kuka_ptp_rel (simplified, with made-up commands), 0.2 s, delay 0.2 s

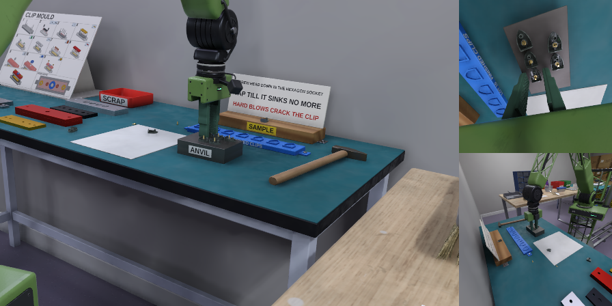R joints 9 39 109 0 32 95, 801 -122 36, 0 0 -100, -97 25 0, 27. Torso joints 555. Camera -232 -471 338, 92 26 -30, 29 -96 5

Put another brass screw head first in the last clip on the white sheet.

PTP_REL {A1 -0.41, A2 -0.65, A3 -1.02, A4 0.00, A5 1.68, A6 0.46}
GRIP(14.0)
